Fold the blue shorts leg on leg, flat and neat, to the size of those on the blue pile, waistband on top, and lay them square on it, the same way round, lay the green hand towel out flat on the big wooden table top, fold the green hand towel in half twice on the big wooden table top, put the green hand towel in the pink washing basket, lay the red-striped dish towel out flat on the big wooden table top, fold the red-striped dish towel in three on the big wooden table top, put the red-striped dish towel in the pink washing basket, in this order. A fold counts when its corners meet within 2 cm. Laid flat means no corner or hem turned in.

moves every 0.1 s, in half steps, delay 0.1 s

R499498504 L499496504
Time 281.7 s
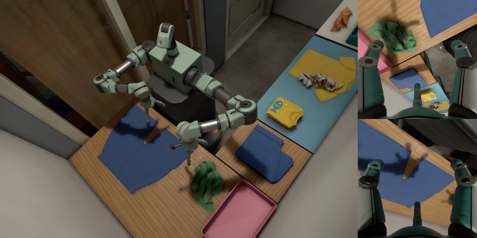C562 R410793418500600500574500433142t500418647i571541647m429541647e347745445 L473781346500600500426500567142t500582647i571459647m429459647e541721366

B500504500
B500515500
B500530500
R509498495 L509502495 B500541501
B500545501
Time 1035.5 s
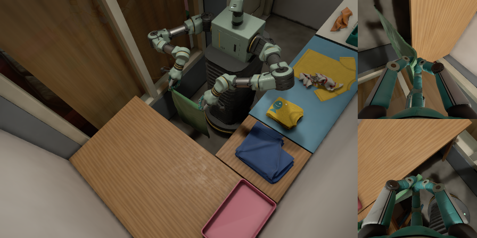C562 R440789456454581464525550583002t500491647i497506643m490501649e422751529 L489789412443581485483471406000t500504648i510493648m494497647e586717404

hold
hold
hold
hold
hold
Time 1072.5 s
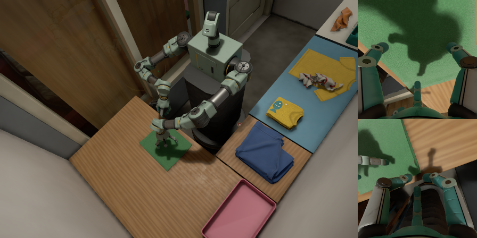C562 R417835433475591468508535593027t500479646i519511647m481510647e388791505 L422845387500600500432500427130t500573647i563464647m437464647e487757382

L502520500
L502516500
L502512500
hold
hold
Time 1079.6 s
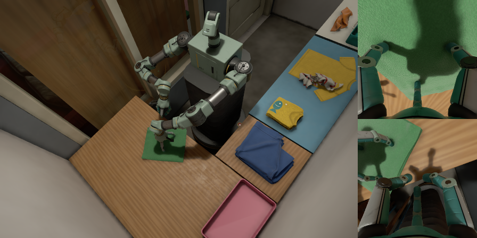C562 R417835433475591468508535593027t500479646i519511647m481510647e388791505 L418851388500600500495500400130t500573647i563463647m437464647e482762387

L502508502500470498500
L503508505500466500500m500501500
L503508505500468500500t500499500
L505508507500470500500
L505508507500470500500
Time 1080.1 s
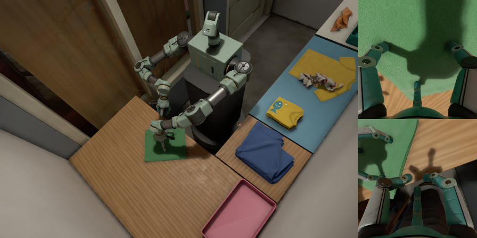C562 R417835433475591468508535593027t500479646i519511647m481510647e388791505 L418851389500600500515500401131t500574646i563463647m437463646e481761388

L507506509500470500500
L507506509500470500500t500499501
L508508512500470500500
L508508512500470500500
L508506512500472500500m500503501
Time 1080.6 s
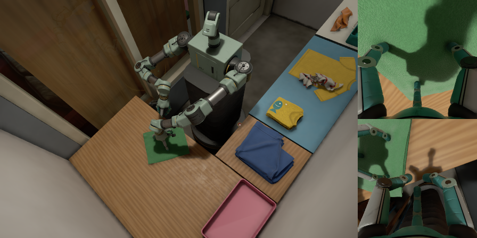C562 R417835433475591468508535593027t500479646i519511647m481510647e388791505 L418851390500600500535500406130t500574647i563464647m437463646e481760388

L509506510500472500500
L509508510500472500500t500498500i499498500
L509508510500472500500
L509508510500474500500
L507506507500474500500
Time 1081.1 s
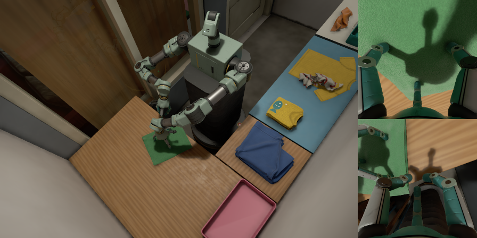C562 R417835433475591468508535593027t500479646i519511647m481510647e388791505 L419851392500600500552500415130t500573646i563464647m436463647e481758389

L507506505500476500500m501503501
L505508505500476500500t500499501
L505508505500478500500m501503501
L505508505500478500500i499498500
L506506503500478498500m501502500
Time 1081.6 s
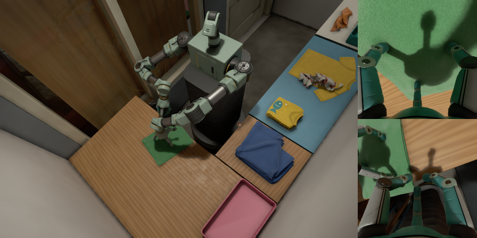C562 R417835433475591468508535593027t500479646i519511647m481510647e388791505 L419851393500600500565500424130t500573647i563463647m436464647e481757389

L506508501500480498500
L506508501502482500500
L506508501502482500500i499499500
L506506501500482500500
L504508501500486500500
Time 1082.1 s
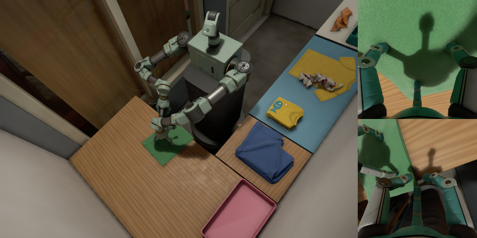C562 R417835433475591468508535593027t500479646i519511647m481510647e388791505 L419851393500600500574500433130t500573647i563463646m437463647e480756389

hold
hold
Lt500500499
Lm499502500
Li498500501
L506500501
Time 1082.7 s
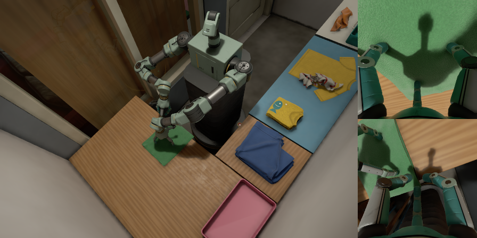C562 R417835433475591468508535593027t500479646i519511647m481510647e388791505 L419852393500600500577500436130t500573646i564463646m438464646e480756389

L506490501t500499501
L506480501m499502501e503500494
L504472501e505496493
L504472501m500500501e503500492
L504480501t500501500i501500500m500499500
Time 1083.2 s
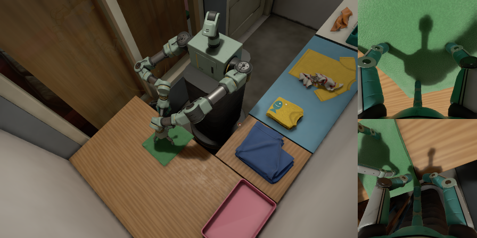C562 R417835433475591468508535593027t500479646i519511647m481510647e388791505 L419848393500600500577500437129t500572647i562463647m436465647e482755388

Lm500498500
hold
hold
L506492499500502500500t500496500i498502500m503501500
L512486498498506502500t500488500i491506500m509505500e513504486
L519476495497512506500t500488500e525498472
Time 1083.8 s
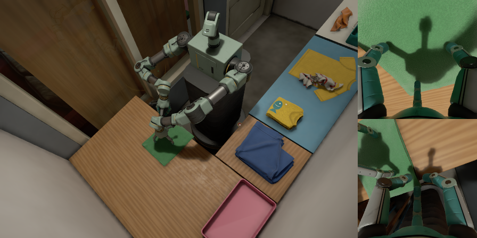C562 R417835433475591468508535593027t500479646i519511647m481510647e388791505 L420846393500600500577500436123t500569647i560465647m439465647e482754387

L526472492495516507500t500491500i491505500m509505500e534484467
L532464489494520509500t500496500i491505500m509505500
L534462490492524511500t500497500i491505500m509505500
L538462490492526511500t500496500i491505500m509505500
L538466490492526511500t500493500i490506500m509505500
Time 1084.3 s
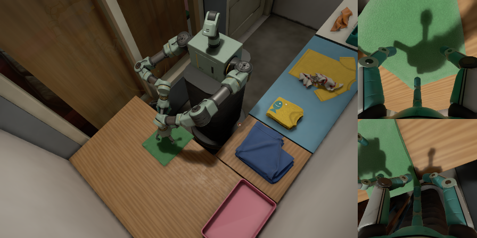C562 R417835433475591468508535593027t500479646i519511647m481510647e388791506 L426840390492600495566501425095t500558647i547473647m453473647e491747379

L538472490492526511500t500492500i490506500m510505500
L538478490492526511500t500492500i490506500m510506500
L540486493490524511500t500492500i490506500m510506500
L540490493488524510500t500491500i490506500m511506500
L540492493486524510500t500488500i495503500m505503500
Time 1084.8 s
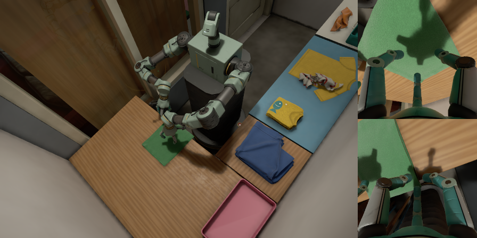C562 R417835433475591468508535593027t500479646i519511647m481510647e388791506 L434836388483598490550500413065t500546647i532481647m467481647e500742372

L542494493486524510500t500488499i496502499m505503499
L541494495486522510500t500497499i495503498m505503498
L541496495484522510500t500490497i484509494m517510494
L541496495484522510500t500499500i498501500m502501500
L543496495484524510500t500490498i491505497m509505497
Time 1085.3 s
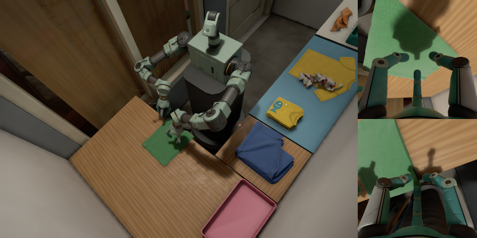C562 R417835433475591468508535593027t500479646i519511647m481510647e388791506 L442835386474595483534493406037t500532645i520488644m480488644e509740368

L543496495486524510500t500500502i508495503m492495503
L543496497486524510500t500500501
L543498499487524508500
L543498499485522508500e544522479
L543498499484522510500e555534475
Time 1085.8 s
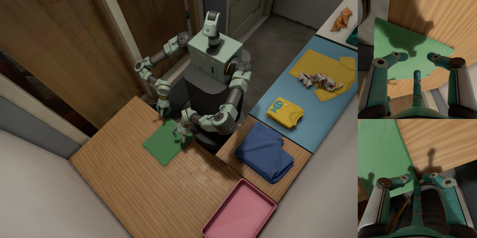C562 R417835433475591468508535593027t500479646i519511647m481510647e388791506 L450834385464591479517484403048t500532646i528484646m473484647e519742363

L543496499486522510500e559534475
L540498501486522510500
L536498500488520508500
L530500501491514507500
L522498502493510505500
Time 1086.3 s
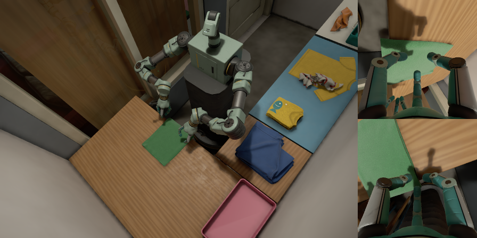C562 R417835433475591468508535593027t500479646i519511647m481510647e388791506 L458834385454586477504476403049t500532646i528484647m472484647e530747359

hold
L506496501
hold
hold
L502498502 B496500500
B483500500
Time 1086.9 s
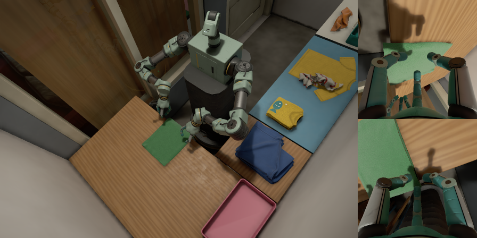C562 R417835433475591468508535593027t500479646i519511647m481510647e388791506 L460834385453585476502474403049t500532646i528484647m472484647e532748359

B467500500
B456500500
B454500500
B462500501
B478500501
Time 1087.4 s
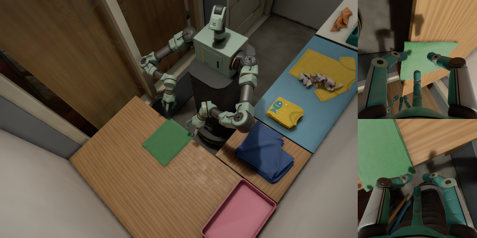C562 R430834448475591467507535593027t500479646i519511647m481510647e401791520 L473833400452585476502474404049t500532646i528484647m472484647e545748373

hold
hold
hold
hold
hold
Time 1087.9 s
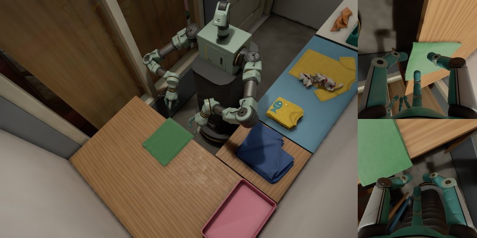C562 R430836447476592468508534594027t500479646i519511647m481510647e402791521 L473835399454585476502475403049t500532646i528484647m472484647e546748374

hold
hold
hold
hold
hold
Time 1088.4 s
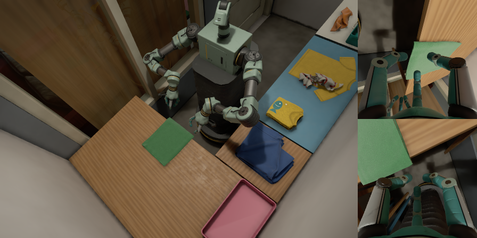C562 R432835449475591468508535593027t500479646i519511647m481510647e403791521 L474834401453585476502474403049t500532646i528484647m472484647e546748374

hold
R504500503497498504500t500498500i502501500m499501500 L503500505498500502500
R502504498497496508500t500489500i509505500m491505500 L503504505497498506500
R503510496494494511500m491506500 L503512505495496507500
R503512492493492515500 L503516505494496511500
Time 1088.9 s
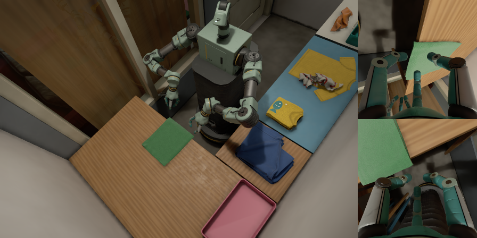C562 R431836448473590466505536593037t500473646i523513647m477513647e403793521 L474835401452584475503473404049t500532646i528484647m472484647e547751374

R505516493491490519500i504502500 L503522507492494513500
R506520491490488523500 L505524509491494517500
R507524493488486524500 L505526509489492516500
R506524491487486526500 L505526509489492518500
R505524493487486526500 L503526507489492518500
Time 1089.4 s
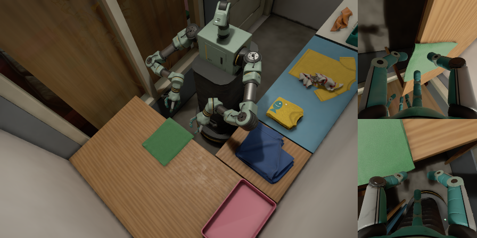C562 R432840446465584459494542591048t500468646i528516647m472516647e406798522 L475839402446578468510468406049t500532646i528484647m472484647e547760374

R505524493487488526500 L503528507489494518500
R505526493490486525500 L501528504489492516500
R506526491490486525500 L501528504489492516500
R506526491492486525500 L499526504489492516500
R505526493491486527500 L501526504487492516500e497558516
